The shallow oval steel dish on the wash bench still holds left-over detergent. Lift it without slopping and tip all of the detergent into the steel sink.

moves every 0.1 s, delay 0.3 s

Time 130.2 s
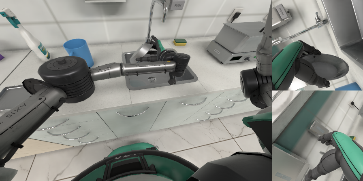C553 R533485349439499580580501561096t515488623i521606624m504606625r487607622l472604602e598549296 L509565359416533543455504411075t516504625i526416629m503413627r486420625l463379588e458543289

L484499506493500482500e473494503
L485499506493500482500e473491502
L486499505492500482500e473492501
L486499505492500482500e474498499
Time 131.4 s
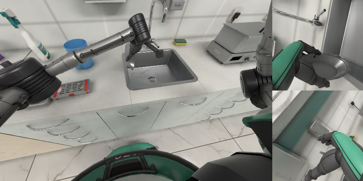C553 R533485349439499579579501561096t515488623i521606624m504606625r487607622l472604602e598549296 L494569364465590525461510409075t516504625i526415629m503413627r486420625l463379588e430546287

L492508503493500481500
L493509503492500481500
L493510502492500482500
L493511501493500482500
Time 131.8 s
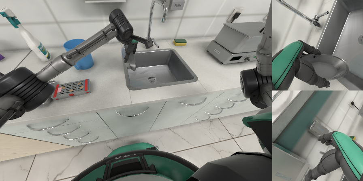C553 R533485349439499579579501561096t515488623i521606624m504606625r487607622l472604602e598549296 L491571365486598517463511408075t516504625i526415629m503413627r486420625l463379588e424552284

L491512499493500482500
L487513495493500483500
L482512489494501485500
L472508482496500490500
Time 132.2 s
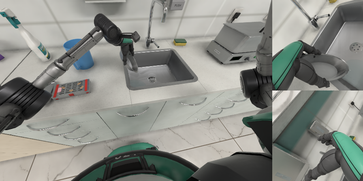C553 R533485349439499580580501561096t515488623i521606624m504606625r487607622l472604602e598549296 L489576366512599507465511407075t516504625i526415629m503413627r486420625l463379588e420559280

L464505476498500495500
L462504474499500498500
L465507476i499500500
L472511481t497491501i500502500m501511498r501506499
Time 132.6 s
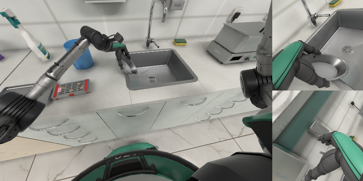C553 R534483351440499580580501560096t515488623i521606624m504606625r487607622l472604602e599547297 L482578362530595500466510407075t516504625i526415629m503413627r486420625l463379588e410563274

L479515486i500505500r501507499
L488518491i499506500r501507499
L493518495i498504500m501506499r501506499
L497516498i498501500m502502499
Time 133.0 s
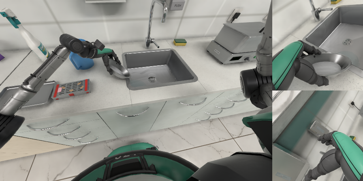C553 R533485349439498579579501561096t515488623i521606624m504606625r487607622l472604602e598549296 L468583351531595500467511406068t514499626i526415629m503416627r487427625l463379588e400568260

L499511499
L500506500t500498500i500500501m501503499
Lt499497500i500504500m500506499
Lt498495500i500506500m500507499
